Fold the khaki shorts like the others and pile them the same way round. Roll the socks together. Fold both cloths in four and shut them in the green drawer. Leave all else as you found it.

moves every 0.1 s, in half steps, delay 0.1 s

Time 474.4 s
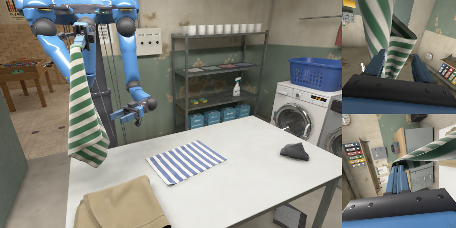C522 R415511437517534407485594532002e379565506 L434589453441501419581500441061e433584572

L500500500
hold
R500500500
hold
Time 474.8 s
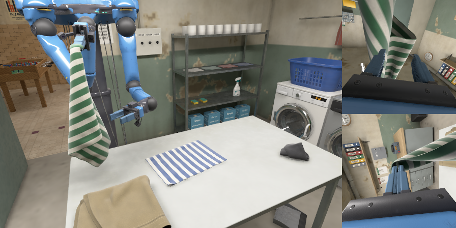C522 R415511437517534407485594532002e379565506 L434589453441501419581500441061e433584572

hold
hold
hold
hold
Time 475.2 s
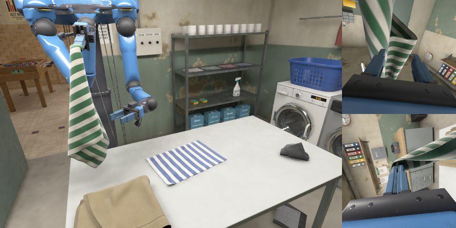C522 R415511436517534407485594532002e379565506 L434589453441501419581500441061e433584572

hold
hold
hold
hold
